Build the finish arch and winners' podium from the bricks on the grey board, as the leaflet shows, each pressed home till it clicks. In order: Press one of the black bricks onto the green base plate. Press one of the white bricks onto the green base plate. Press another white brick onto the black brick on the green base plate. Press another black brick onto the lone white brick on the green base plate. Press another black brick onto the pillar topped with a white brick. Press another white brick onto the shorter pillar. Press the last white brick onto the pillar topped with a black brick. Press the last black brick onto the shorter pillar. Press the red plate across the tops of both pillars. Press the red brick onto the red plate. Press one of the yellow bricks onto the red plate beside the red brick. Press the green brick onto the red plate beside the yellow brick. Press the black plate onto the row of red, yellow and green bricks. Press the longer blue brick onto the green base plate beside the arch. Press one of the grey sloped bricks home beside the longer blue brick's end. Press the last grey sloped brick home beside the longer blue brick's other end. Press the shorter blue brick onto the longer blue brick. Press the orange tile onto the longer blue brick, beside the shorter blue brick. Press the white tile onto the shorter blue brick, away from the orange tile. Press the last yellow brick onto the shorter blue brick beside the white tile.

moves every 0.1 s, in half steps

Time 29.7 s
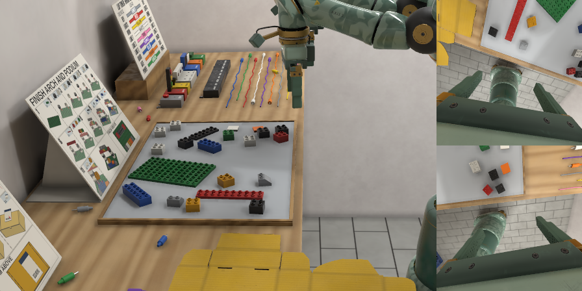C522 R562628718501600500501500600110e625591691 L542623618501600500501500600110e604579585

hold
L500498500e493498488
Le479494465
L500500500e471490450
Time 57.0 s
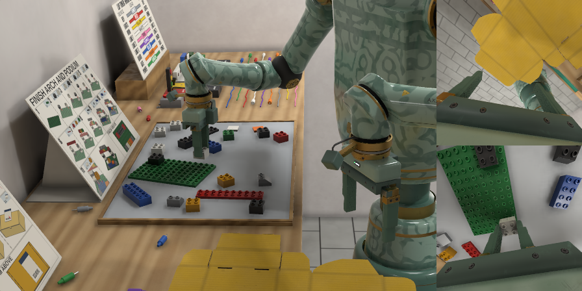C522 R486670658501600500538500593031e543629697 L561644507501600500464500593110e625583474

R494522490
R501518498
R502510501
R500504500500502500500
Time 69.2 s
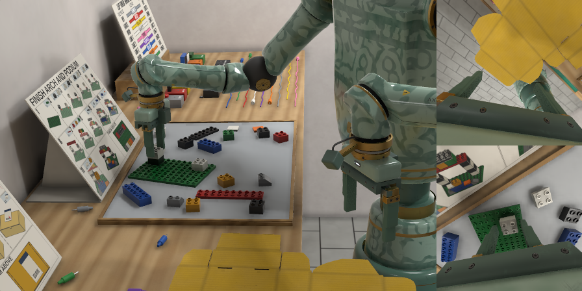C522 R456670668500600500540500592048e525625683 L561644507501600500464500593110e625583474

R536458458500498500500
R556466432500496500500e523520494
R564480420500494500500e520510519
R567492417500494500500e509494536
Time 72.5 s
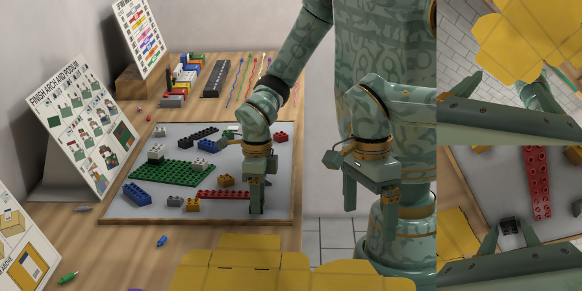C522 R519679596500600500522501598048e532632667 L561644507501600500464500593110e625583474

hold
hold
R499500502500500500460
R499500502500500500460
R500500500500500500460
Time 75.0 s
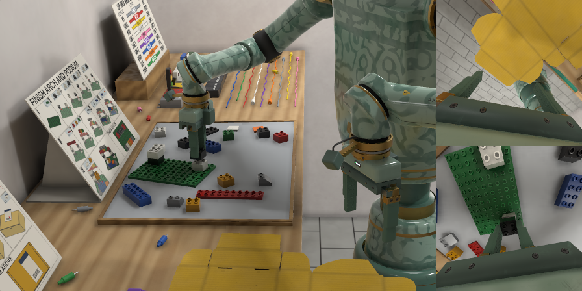C522 R485669656500600499540501592031e532613710 L561644507501600500464500593110e625583474

hold
hold
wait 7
R504502502
R504504502
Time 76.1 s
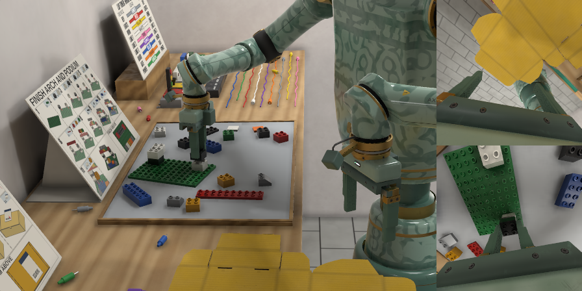C522 R485670656500600499540501592031e532613710 L561644507501600500464500593110e625583474

R504506502
R503508499
R503508499
R502508501
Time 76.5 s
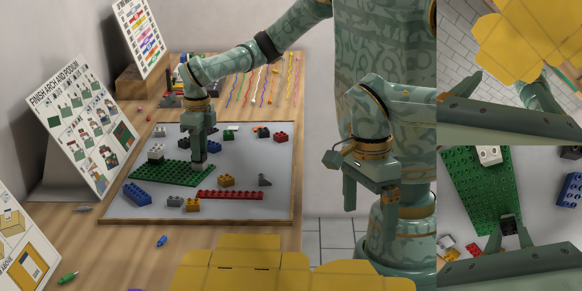C522 R485671656500600499540501592031e533614710 L561644507501600500464500593110e625583474

R502508501
R502512501
R502516501
R502518501
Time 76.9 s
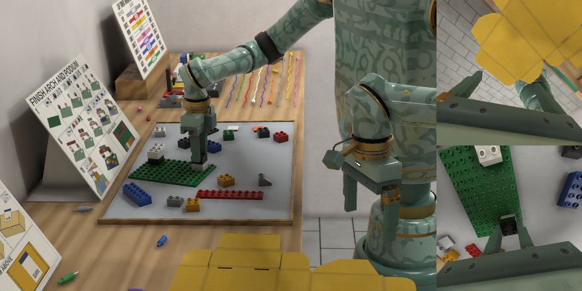C522 R485672656499600499540501592031e533614710 L562644507501600500464500593110e625583474

hold
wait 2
R502508501
R502502501501500498517
R502500501
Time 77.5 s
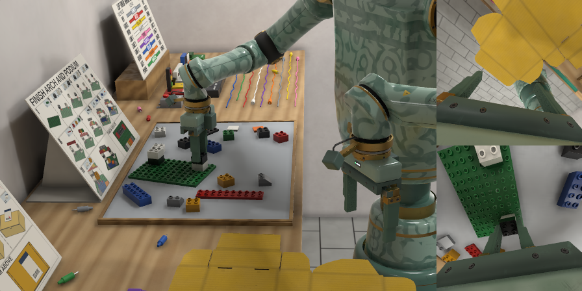C522 R485672656500600500540500592045e533614710 L561644507501600500464500593110e625583474

hold
hold
R500494500
R498474504499504502500e499494506
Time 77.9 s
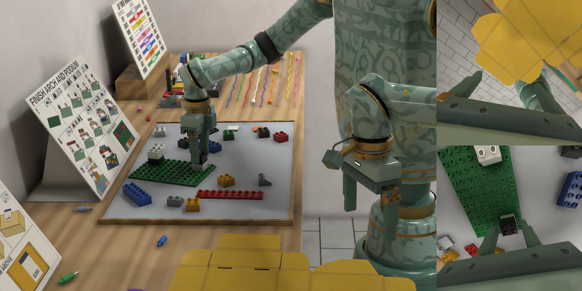C522 R485672656500600500540500592048e533614710 L561644507501600500464500593110e625583474

R497452514499508502500
R492444543500514500500
R482450573501522498500
R476474595501524498500
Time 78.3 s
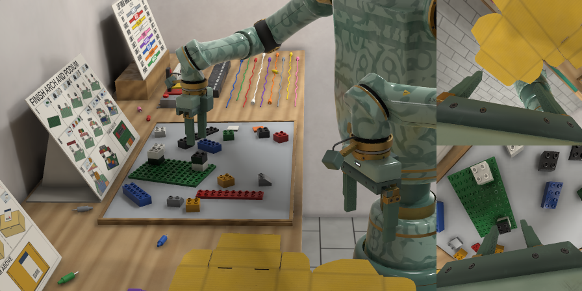C522 R484662662499600500548501588048e533606717 L561644507501600500464500593110e625583474

R474498603500524500500e524462541
R475512606500522500500e527474531
R476518604500522500500
R476524593500522500500
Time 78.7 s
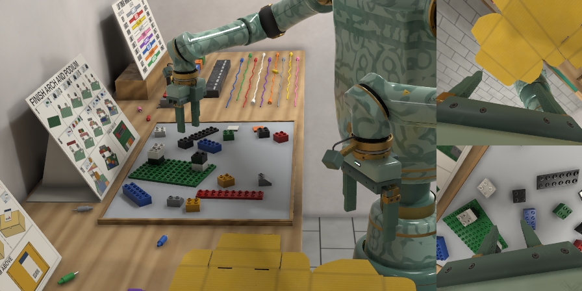C522 R477663687500600500564500576048e538599724 L561643507501600500464500593110e625583474

R481532575500518500500
R488532547502512501500
R496528522502506501500
R499520506
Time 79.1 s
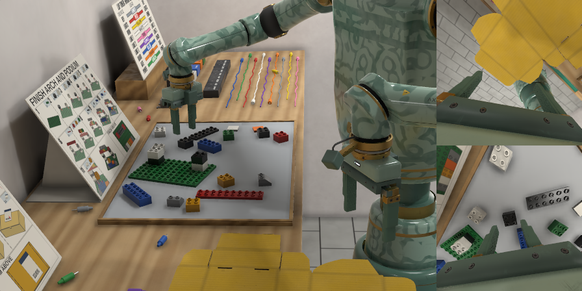C522 R474668699500600500572500570048e539600725 L561644507501600500464500593110e625583474

R500514500
R500506500500500500500
hold
hold
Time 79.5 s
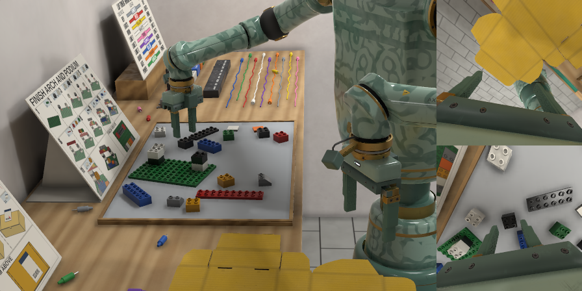C522 R474671699500600500572500570048e540601724 L561644507501600500464500593110e625583474

hold
hold
R502508501
R504518502
R503524499
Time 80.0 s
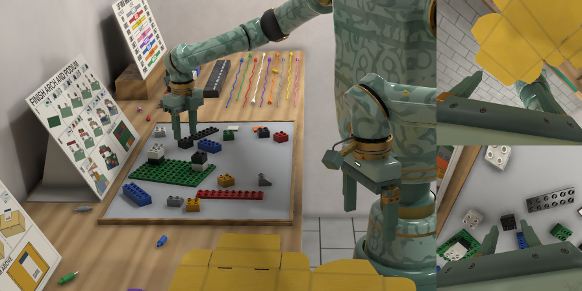C522 R474674699500600500572500570048e540602724 L561644507501600500464500593110e625583474

R501524498
R500520500
R500516500
R500510500
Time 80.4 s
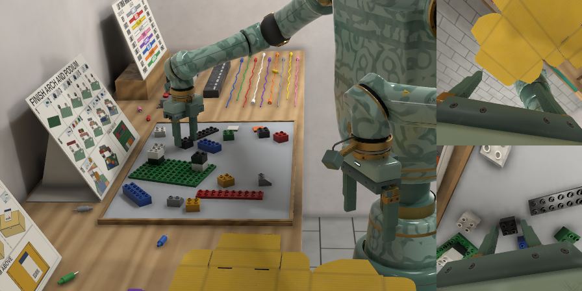C522 R474678699500600500572500570048e540605722 L561644507501600500464500593110e625583474

hold
hold
R502500501500500500460
R502500501500500500460
R500498500500500500463
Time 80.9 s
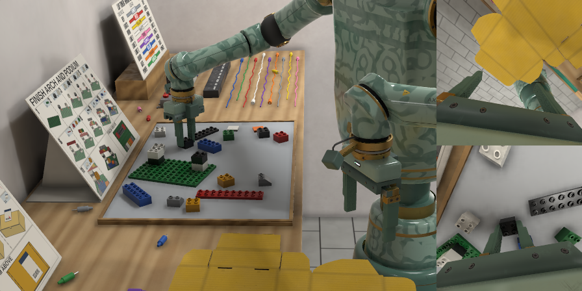C522 R474678699500600500572500570031e540605722 L561644507501600500464500593110e625583474

R500498500
R499496497
R493482488500496500500
R483464471500488500500
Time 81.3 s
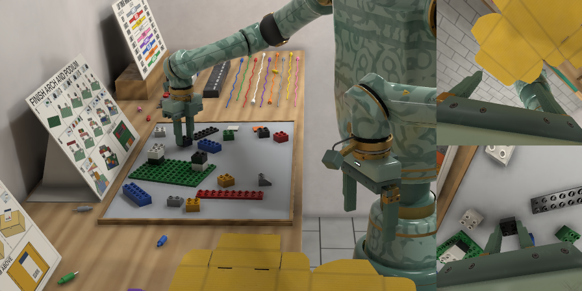C522 R473677698500600500571500570031e539605722 L561644507501600500464500593110e625583474

R468452447500480500500e468508475
R456446427500474500500
R450446420502470501500
R451450418500470500500
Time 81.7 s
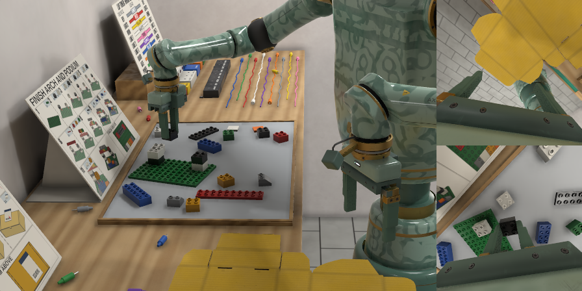C522 R465666684500600500556500583031e530607714 L561644507501600500464501593110e625583474

R455464424500472500500
R460478431500476500500
R476500455499484502500
R489518481499492502500
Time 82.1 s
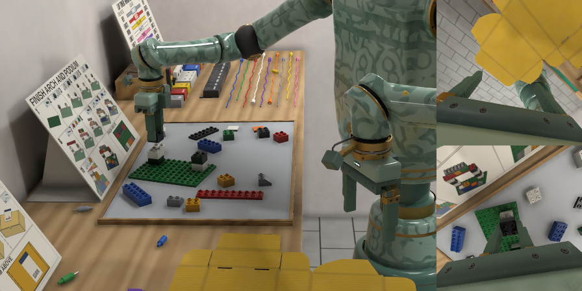C522 R456661670500600500541500591031e520608702 L561644507501600500464500593110e625583474

R497520496
R500512500
hold
hold
R502500501
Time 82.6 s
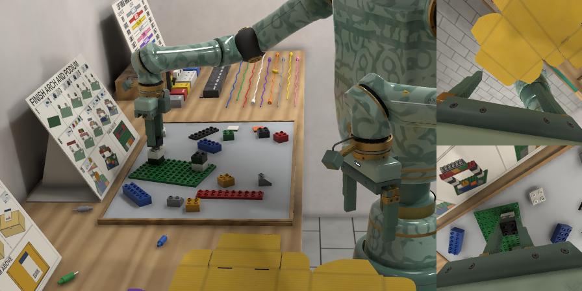C522 R456665669500600499540501592031e520610701 L561644507501600500464500593110e625583474

hold
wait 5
R500502500
R498506499501500498500
R499508497
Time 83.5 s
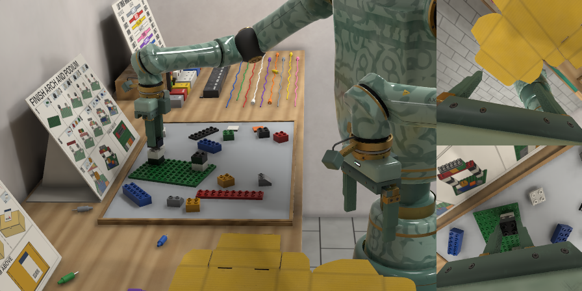C522 R456665669500600500540500592031e520610700 L561644507501600500464500593110e625583474

R498506499
R500506500
R502506501
R502510501
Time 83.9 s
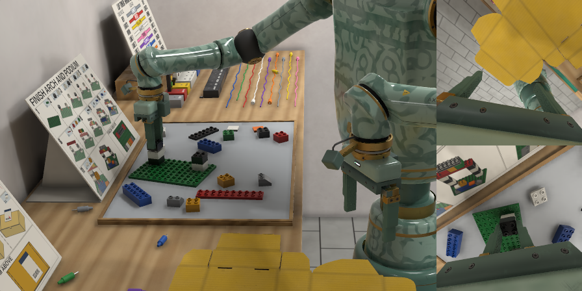C522 R456667669501600500540500592031e520610700 L561644507501600500464500593110e625583474

R502514501
R502516501
R502518501
hold
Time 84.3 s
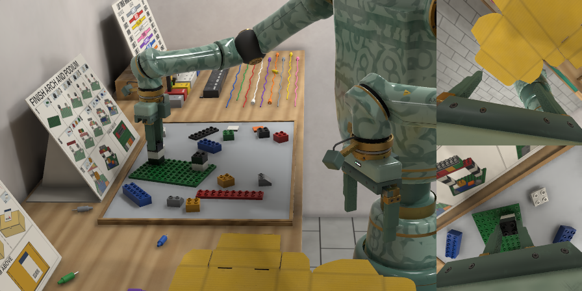C522 R456668669500600500540500591031e520611699 L562644507501600500464500593110e625583474

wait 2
R502508501
R502502501500500500517
R502500501
hold
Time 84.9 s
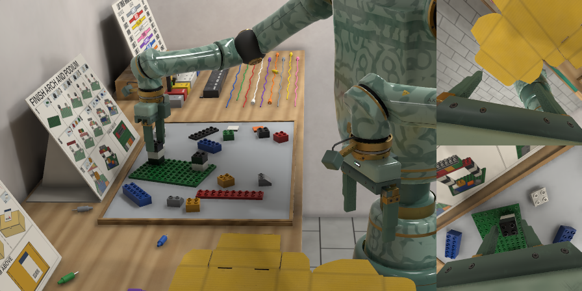C522 R456668669500600500540500592048e520611700 L561644507501600500464500593110e625583474

hold
R500494500
R500474504500498500500
R500454513500494500500
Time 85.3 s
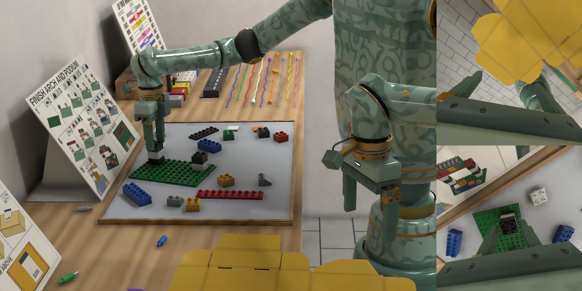C522 R456666669500600500540500592048e520610701 L561644507501600500464500593110e625583474

R500446545500486500500e504478529
R499452575500480500500
R498478595501476498500
R498504604501476498500
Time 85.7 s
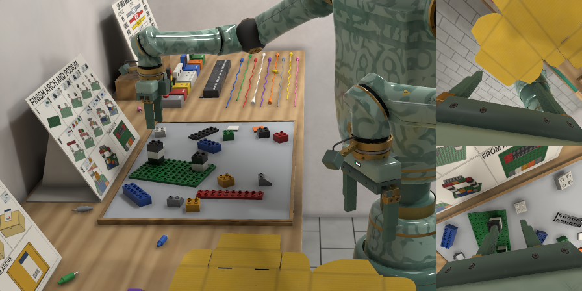C522 R455656683500600500527500596048e522604708 L561643507501600500464500593110e625583474

R499516606500478500500
R499520606502478501500
R500522605502476501500
R498526604502476501500
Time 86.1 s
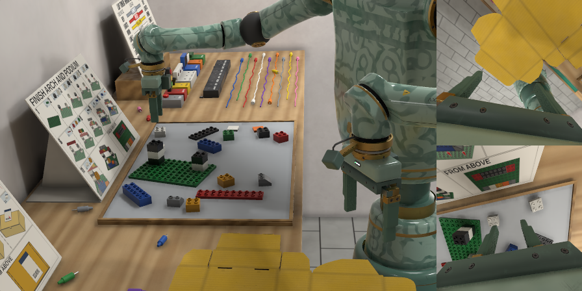C522 R454660707500600500509500600048e526602714 L561644507501600500464500593110e625583474

R498532590502480501500
R498536572502484501500
R498536544502488501500
R500528518
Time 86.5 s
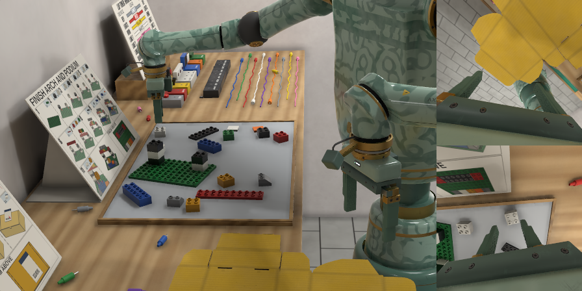C522 R454668723500600500497500600048e524602712 L561643507501600500464500593110e625583474

R500520504502498501500
R500512500
R500506500
hold
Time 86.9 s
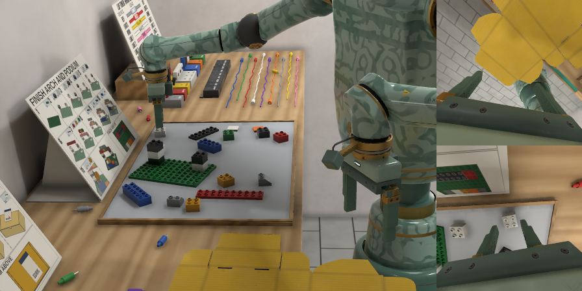C522 R454671723500600500496500600048e524603711 L561644507501600500464500593110e625583474

hold
hold
hold
R501508503
R501516503500502500500
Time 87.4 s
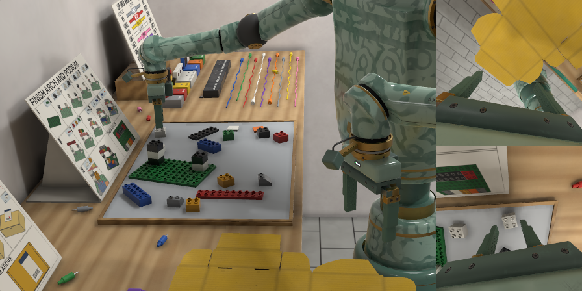C522 R454672724500600500496500600048e523603711 L561644507501600500464500593110e625583474

R499522502
R500524500
R501522498
R500514500
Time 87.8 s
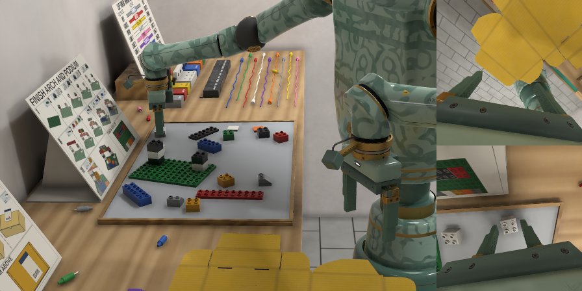C522 R454677724500600500497500600048e522604708 L561644507501600500464500593110e625583474

R500508500
hold
hold
R500500500500500500460
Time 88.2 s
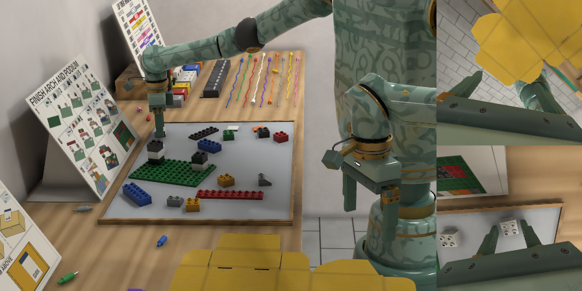C522 R454678724500600500497500600048e522605708 L561644507501600500464500593110e625583474

R500500500500500500460
R500500500500500500460
R502498501500500500490
R501496498500500500490
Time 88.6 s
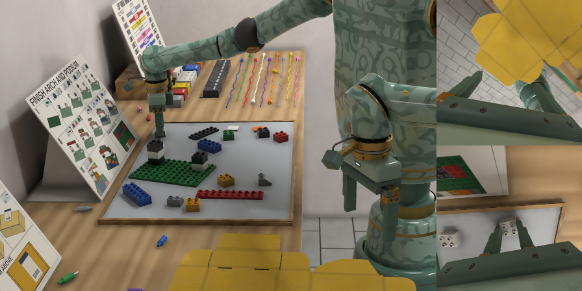C522 R454678724500600500497500600031e522605707 L561644507501600500464500593110e625583474

R506486487500502500490
R514476471500504500500
R526472448499510502500
R535470424497514501500
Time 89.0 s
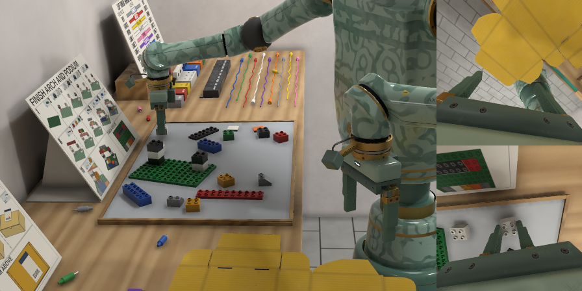C522 R456674717499600501500499600031e528605713 L561644507501600500464500593110e625583474

R541470413498516499500
R541474411497518496500
R541476411496518498500e518500513
R541474413498518499500e513500509
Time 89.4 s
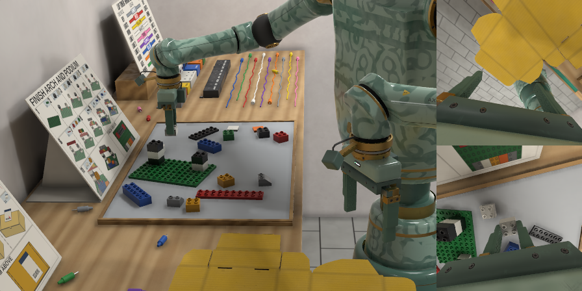C522 R466668698499600501513500599031e534605719 L561644507501600500464500593110e625583474

R541474413498518499500e505500504
R540476410498518499500
R541476409498518499500
R541474409498518499500
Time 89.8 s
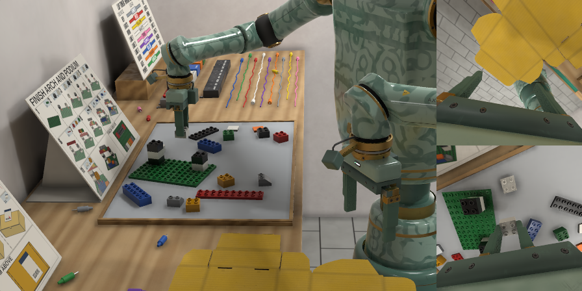C522 R475663679499600501526500596031e534605719 L561644507501600500464500593110e625583474

R540478410498516499500
R539482412498516499500
R534496423498514499500e486524471
R526510442498510499500e493528470
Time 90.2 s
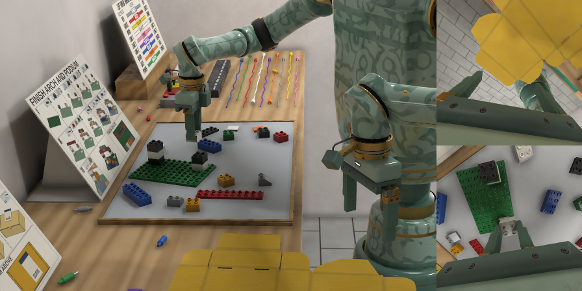C522 R483660661499600501538500593031e531608714 L561644507501600500464500593110e625583474

R517520466498506499500
R506522487
R502518496
R500510500
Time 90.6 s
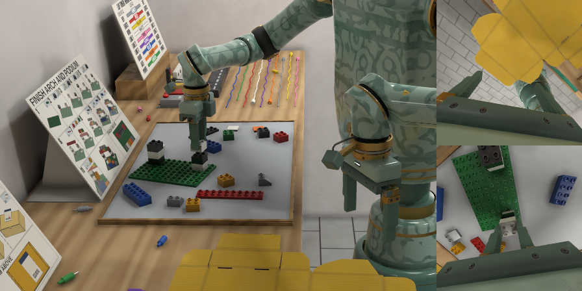C522 R485664656500600500540500592031e531611711 L561644507501600500464500593110e625583474

hold
hold
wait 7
R502502501501502498500
R503506499
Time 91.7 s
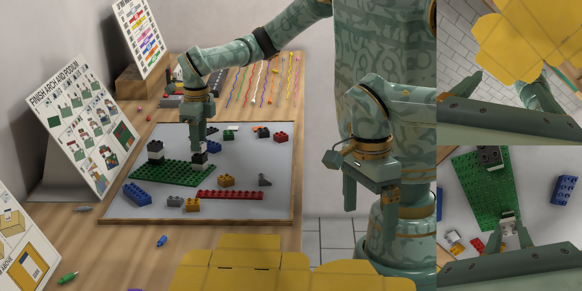C522 R485665656500600500541500591031e531611711 L561644507501600500464500593110e625583474

R501506498501500498500
R500506500
R502508501
R502508501
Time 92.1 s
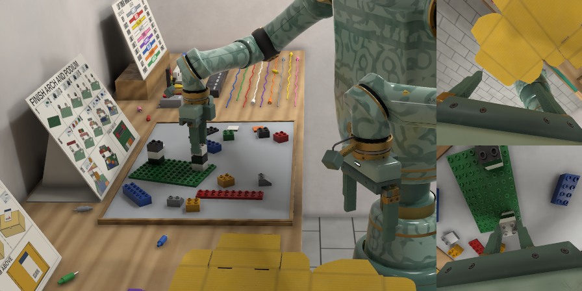C522 R485667656501600501541499591031e531612710 L561644507501600500464500593110e625583474

R500510500
R500514500
R502516501
R502516501
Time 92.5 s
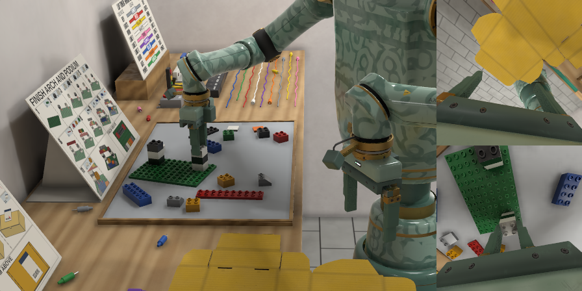C522 R485668656501600501541499591031e532613710 L562644507501600500464500593110e625583474

hold
hold
hold
R502508501
R502502501500500500517
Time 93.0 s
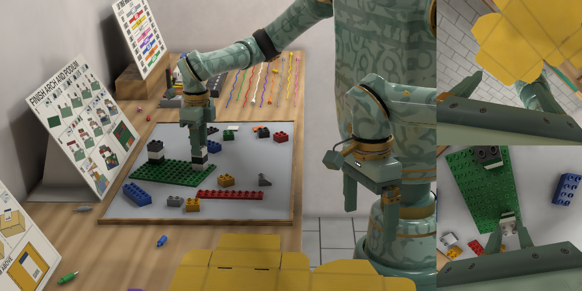C522 R485668656501600501541499591031e532613710 L561644507501600500464500593110e625583474

R502500501
hold
hold
R500496500
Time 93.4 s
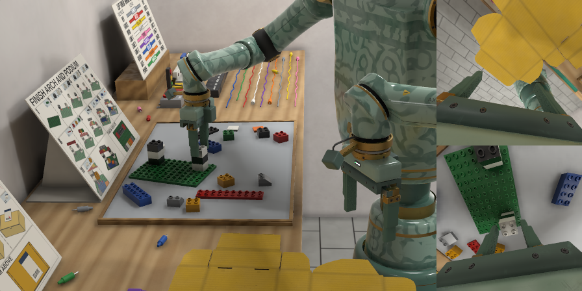C522 R486668656501600501541499591048e532613710 L561643507501600500464500593110e625583474

R495476506500498500500
R484458519500496500500
R463458544500492500500e490474515
R442470567500490500500e494478513
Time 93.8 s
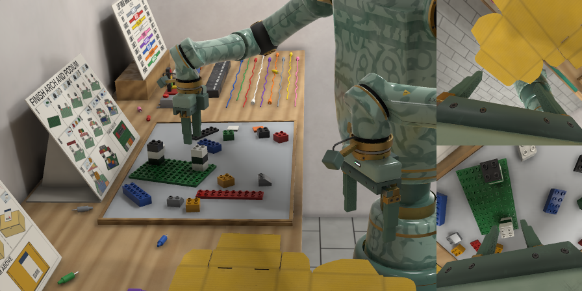C522 R481661661501600501537499593048e530608713 L561644507501600500464500593110e625583474

R434484579500488500500e494482508
R430496584500486500500e493490501
R430506584502486501500e488498492
R433516578502488501500e484504483
